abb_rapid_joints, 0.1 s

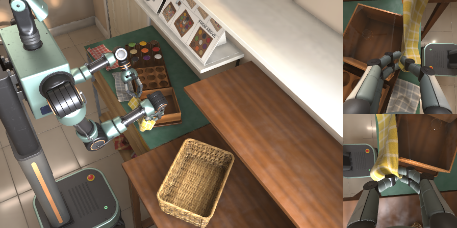R joints 9 -8 98 14 -100 3, 483 -109 106, 10 37 -92, 99 -1 10, 0, tips 0 -6 142, 12 0 141, -12 6 144. L joints 8 -6 95 27 -95 3, 484 76 103, 9 -54 -83, -99 0 -11, 0, tips 0 8 146, 12 -5 147, -12 1 143. Torso joints 800. Base. Camera -60 -1137 1484, 35 55 -76, 86 -51 3
T_ROB_R: MoveAbsJ [8.6,-8.0,98.3,13.9,-100.5,3.3], vmax, fine, tool0;
T_ROB_R: g_MoveTo 0.0;
T_ROB_R: Set_thumb [0.0,-5.6,142.4];
T_ROB_R: Set_index [11.5,0.3,141.0];
T_ROB_R: Set_middle [-11.5,6.1,144.4];
T_ROB_L: MoveAbsJ [8.2,-6.1,94.6,27.1,-95.5,3.2], vmax, fine, tool0;
T_ROB_L: g_MoveTo 0.0;
T_ROB_L: Set_thumb [0.0,7.9,146.1];
T_ROB_L: Set_index [11.5,-4.7,147.2];
T_ROB_L: Set_middle [-11.5,1.1,143.1];
Set_torso [800.3];
Set_base [0.0,0.0,0.0];

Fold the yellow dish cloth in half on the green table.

T_ROB_R: MoveAbsJ [6.9,-8.1,99.9,14.0,-100.8,3.3], vmax, fine, tool0;
T_ROB_R: Set_thumb [0.0,17.2,128.4];
T_ROB_R: Set_index [11.5,-13.2,135.3];
T_ROB_R: Set_middle [-11.5,-11.7,134.4];
T_ROB_L: MoveAbsJ [6.5,-6.0,96.2,27.5,-95.8,2.8], vmax, fine, tool0;
T_ROB_L: Set_thumb [0.0,-26.0,123.9];
T_ROB_L: Set_index [11.5,21.1,131.4];
T_ROB_L: Set_middle [-11.5,20.4,133.0];
Set_base [0.1,0.0,0.0];
